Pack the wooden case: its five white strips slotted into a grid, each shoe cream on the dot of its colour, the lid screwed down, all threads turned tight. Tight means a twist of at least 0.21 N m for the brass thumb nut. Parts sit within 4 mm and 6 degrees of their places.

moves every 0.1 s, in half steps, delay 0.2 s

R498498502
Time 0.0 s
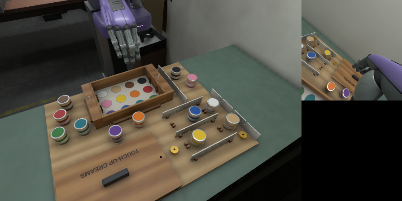C549 R483570362500600500544500410093t515490622i521603619m504605623r487605619l472601598e465530408

hold
Ri501500500r500493502l500498501
Ri502500500m501500500r500464501l501481507
Rm502500500r501442485l504457503
Rm502500500r503439464l509440482
Ri501500500r504462462l509452467
Rr503484472l507474470
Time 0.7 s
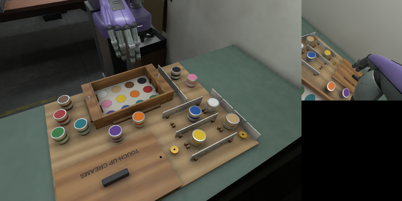C549 R483570362500600500544500410093t515490622i523603619m505605623r487558615l474570605e465530408

Rl503493484
hold
Rr500499498l501500498
R500500500r500500498
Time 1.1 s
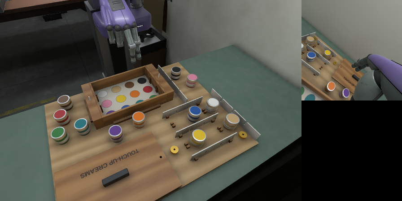C549 R483570362500600500544500410093t515490622i524603619m506605623r491532580l481533572e465530408

Re502502498
Rr500500499e500498500
Re500496502
Re500498502
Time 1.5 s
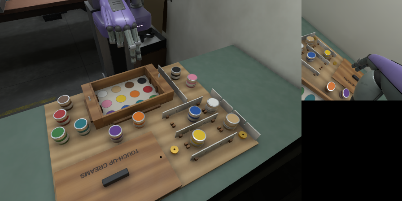C549 R484570362500600500544500410093t515490622i524603619m506605623r491532578l482533571e465530408

Re500498500
R498500500e500496502
Re498494502
Re500496502
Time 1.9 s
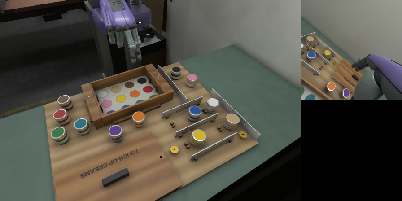C549 R483570362500600500544500410093t515490622i524603619m506605623r492532579l482533571e465529409

Re498494502
Re500494502
Re500494502
Re498494502
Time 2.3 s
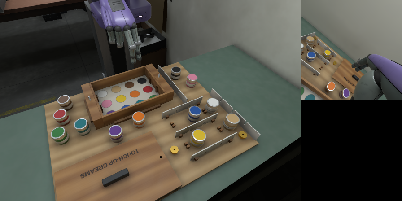C549 R483570362500600500544500410093t515490622i524603619m506605623r492532579l482533571e465528409

Re498494502
R498498502e499492504
Re500494502
Re500494502
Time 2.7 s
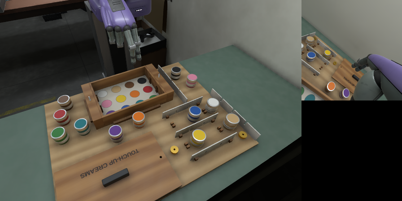C549 R483570362500600500544500410093t515490622i524603619m506605623r492532579l482533571e464526410

Re500494502
Re500494502
Re498496500
Re500496502
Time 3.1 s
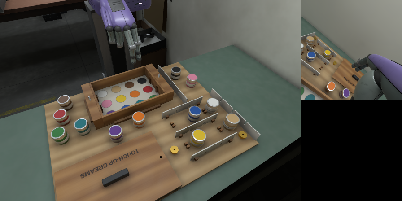C549 R483570362500600500544500410093t515490622i524603619m506605623r492532579l482533571e464525410

Re500494502
R498496502
Re500498500
hold
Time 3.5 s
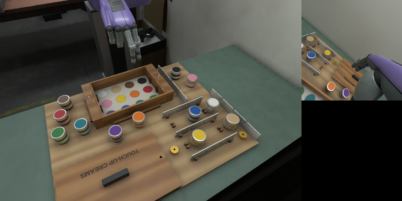C549 R483570362500600500544500410093t515490622i524603619m506605623r492532579l482533571e464524410

hold
hold
R510508508500488500500t500501500m500499500
R524522517500476502500t500505500i500496501m500496500
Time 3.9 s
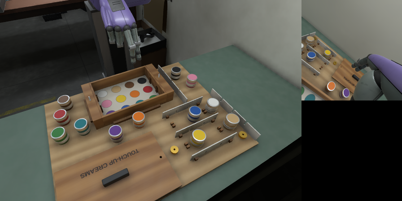C549 R483570362500600500544500410093t515490622i524603619m506605623r492532579l482533571e464524410

R530532522501468504500t500508500i500493502m500492500
R532534525500464502500t500510500i500491503m500490500
R532534525500464502500t500511500i500493502m500489500
R532534525500464502500t500511500i500493502m500489500
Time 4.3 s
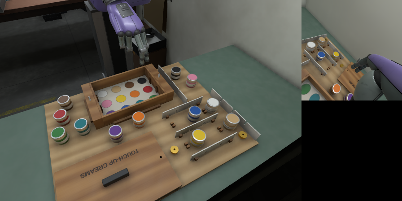C549 R489577366498600500563502422084t515498622i524597621m506598623r492532579l482533571e466529410

R532536523502466502500t500511500i500492501m500489500
R534536523503466503500t500509500i500490501m500489500
R534536525503464503500t500507500i500489500m500489500
R532534525500464502500t500505500i500489500m500489500
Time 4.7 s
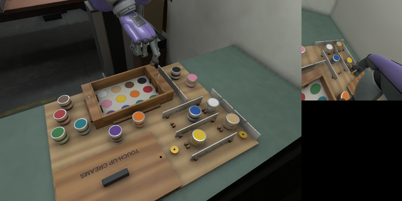C549 R497585371495600500581504441059t515511622i524586623m506584623r492532579l482533571e470536409

R532534523500464502500t500505500i500489500m500489500
R532536525503464503500t500506500i500489500m500489500
R534534525502464502500t500507500i500489500m500489500
R532534525500466502500t500507500i500489500
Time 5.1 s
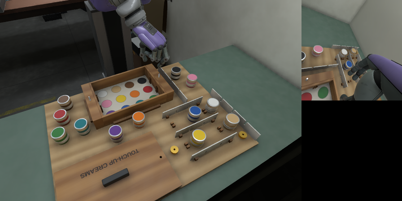C549 R504593377493600500594507466039t515518622i524573623m506570623r492532579l482533571e475542407

R532534523500466502500t500507500i500494500m500494500
R532534523503464503500t500509500i500494500m500496500
R532536525503464503500t500510500
R532536525500466502500t500504499m500497499
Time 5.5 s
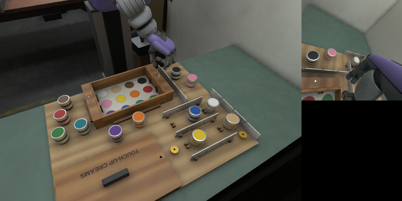C549 R512601382491600498599509492021t515526622i524563623m506561623r492532579l482533571e482548405

R532534525500464502500t501514495i499491498m500492497r500499497l501499498
R532534523503464503500t500502500i500499500m501500500r500500499l501500500
R532536523503466503500t500504500i499498500m500499500
R530540524500468502500t499498502i500504501m500504501l500500501
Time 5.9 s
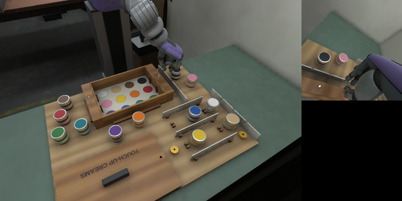C549 R519609387489599496598511519003t516538620i523556621m506555621r492531577l482532570e490554403

R527544520500472502500
R520548516500476502500
R512548509500484500500
R505540505
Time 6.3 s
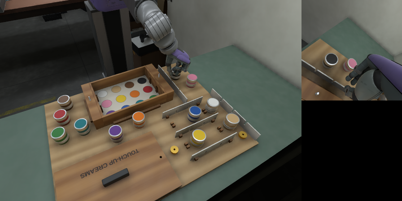C549 R525619391488599495591513539008t515536622i523559622m506559622r492532578l481532571e498563402

R501524504502498500500
hold
R496498501500500500500
hold
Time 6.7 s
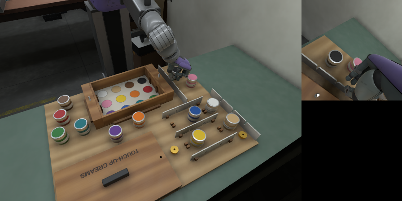C549 R526625392488599495590513543009t515536622i523559622m506559622r492532578l481532571e500568402

hold
hold
R498496500
hold
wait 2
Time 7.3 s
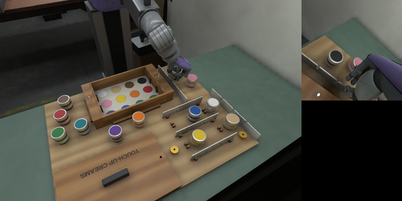C549 R526625391488599495590513542009t515536622i523559622m506559622r492532578l481532571e499568402

R498516502
R498532502
R498538500
R498534500t500502500i500499500m500499501
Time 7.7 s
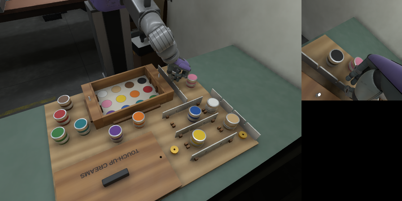C549 R526629392488599495590513542009t515536622i523559622m506559622r492532578l481532571e499571402

R498522500t500505500i500496499m500496500
Rt500505500
Rt500505500i500496499m500495500
Rt500502500m500495500
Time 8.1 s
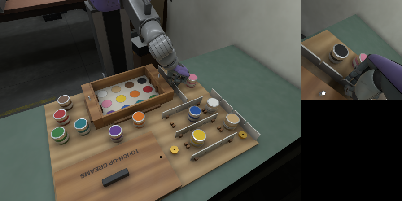C549 R526634391488599495590513542002t515539622i523556622m506556623r492532578l481532571e499575402

Ri500501501m500499500
Rt501506497i499500500m500499498r500499499l501500499
Rt501510496i499498500m500497498r500499496l502499496
R498494502t501508496
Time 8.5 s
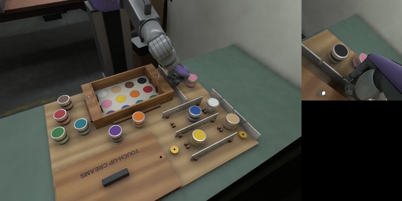C549 R526634391488599495590513542001t515540622i523556622m506555623r492531578l482532570e499575402

R498474502i500496499m499495498r500499496l502499496
R498448500t500507498r500499496l502499496
R496420501r500499496l501500496
R492404500500506500500r500499496l501499496
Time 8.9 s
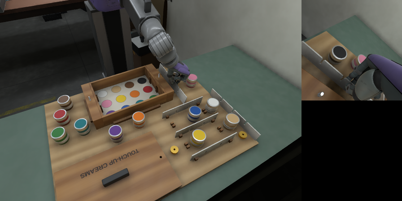C549 R526628392488599495590513542000t515541621i524556621m506555623r492530574l483531565e499571402

R469418499500522498500t501508497m500496498r500499496l501500497
R443446495499540496500r500499496l501500497
R429474494499552496500r500499496
R424492493499556496500
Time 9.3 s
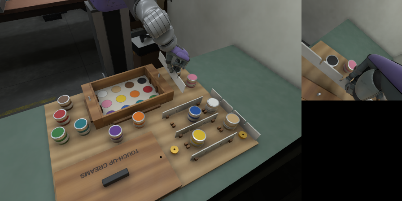C549 R520612391489599496595512528000t515541622i524556621m506555623r492529569l484530560e491557405

R423498493497556495500r500500497l500501499
R424500493497556495500
R423500493497556497500
R422500491497558497500r499500497
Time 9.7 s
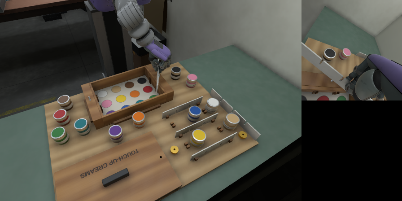C549 R504611389492600499599508486000t515541622i524556621m506555623r492528566l483531558e474557414

R423500493497558497500
R423500493497556497500
R424500493499556496500
R424500493499556496500
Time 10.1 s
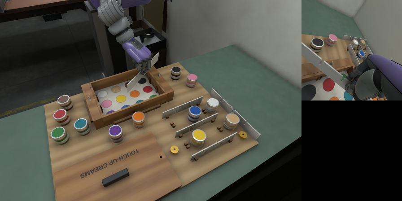C549 R487611388495600500584504446000t515541622i524556621m506555623r492528565l483531558e461557424

R424502493497554497500
R429500494497552497500
R443500495498542498500
R460500497498530498500
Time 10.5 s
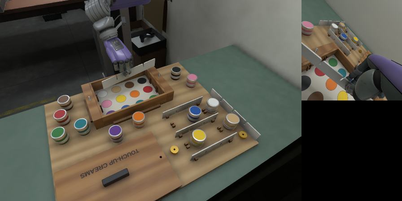C549 R471612386499600501555501417000t515541622i524556621m506555623r492528565l483531558e452558431

R479500499498516500500
hold
hold
hold
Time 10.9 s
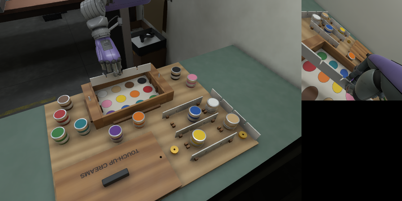C549 R466612385500600500543500410000t515541622i524556621m506555623r492528565l483531558e450558434

hold
R500500500
hold
R500500502
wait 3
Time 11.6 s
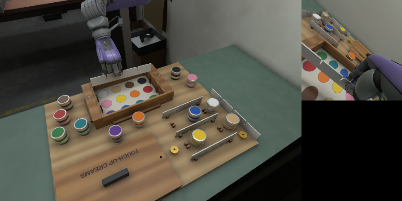C549 R466612385500600500543500410000t515541622i524556621m506555623r492528565l483531558e450559434

R500508500500498500500
R500518500498496502500
R498520500497494503500
R498518500497496503500
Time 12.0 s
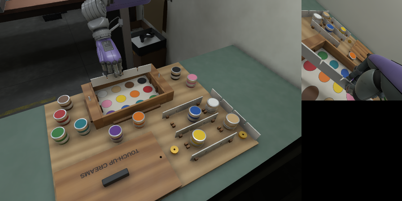C549 R466614385499600499544500410000t515541622i524556621m506555623r492528565l483531558e451560434

R500516502
R500514502
R502512502
R502510502
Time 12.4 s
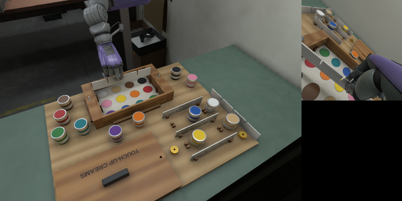C549 R466618386498600498546499411000t515541622i524556621m506555623r492528565l483531558e451563434

R500510502500498498500
R498512500502498498500
R498510500503500495500
R498508500
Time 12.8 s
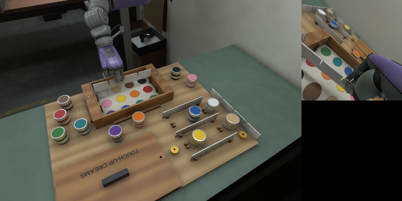C549 R467621386499600498547499412000t515541622i524556621m506555623r492528565l483531558e450566434

R496506499501500496500
R498504498503500495500
R498502500
hold
